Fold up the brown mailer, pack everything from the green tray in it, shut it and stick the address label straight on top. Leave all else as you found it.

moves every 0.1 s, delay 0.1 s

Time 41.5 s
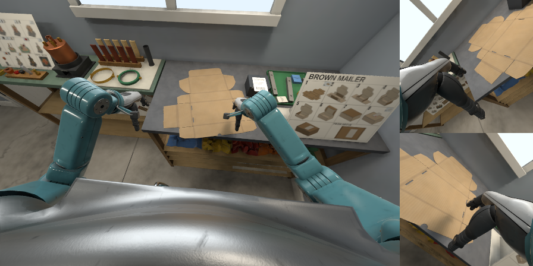C561 R540627343503600498504502600096t515488623i521606624m504606625e581602265 L443611332498600498494498400096t515512623i521394624m504394625e405604263 E506561

R518504546499493497500 L520521540499494503500
R518505547499493497500 L520522542499494502500
R519505547499493497500 L520522544498494502500
R519504546499493497500 L520522544499494503500
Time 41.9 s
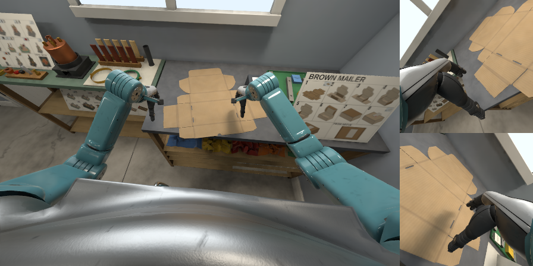C561 R548629363508600495494505600096t515488623i521606624m504606625e580593278 L451620350495600495503495400096t515512623i521394624m504394625e416603275 E506561

R516504541499494497500 L520521544499494503500
R513503534499495498500 L519521543499495502500
R508502520500497499500 L517519538499496502500e524486525
L514515530500496502500e514484523
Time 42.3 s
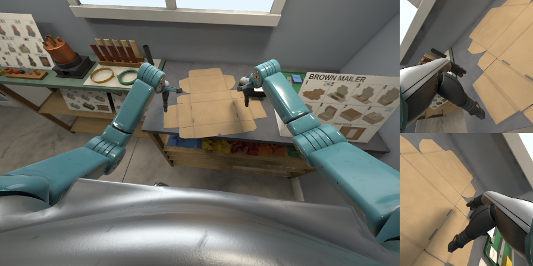C561 R554631376511599494487508599096t515488623i521606624m504606625e575585287 L459629367491599491511492401096t515512623i521394624m504394625e428598287 E506561

L508508517e506489514
L503503506e501496504
hold
hold
